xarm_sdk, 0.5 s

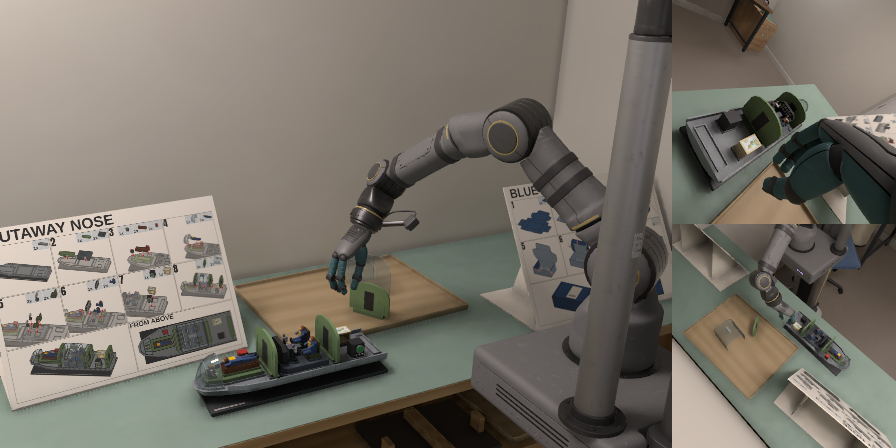R 451 273 123, -3 3 -100, -29 96 4, 17, tips 13 25 105, 18 54 105, 4 54 105. Base. Camera -670 864 710, 84 -42 -34, -44 -90 2
arm.set_servo_cartesian([450.8, 272.7, 123.1, 177.9, -0.9, -163.3])
arm.set_gripper_position(176)
arm.move_thumb(13.0, 24.6, 104.7)
arm.move_index(17.9, 54.0, 105.2)
arm.move_middle(3.8, 53.7, 105.1)
base.move(0.0, 0.0, 0.0)

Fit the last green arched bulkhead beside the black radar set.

arm.set_servo_cartesian([526.0, 188.9, 102.0, 179.8, -0.3, -148.7])
arm.set_gripper_position(175)
arm.move_thumb(13.1, 24.0, 104.2)
arm.move_index(17.9, 53.9, 105.2)
arm.move_middle(3.8, 53.4, 105.0)
base.move(0.0, 0.1, 0.0)
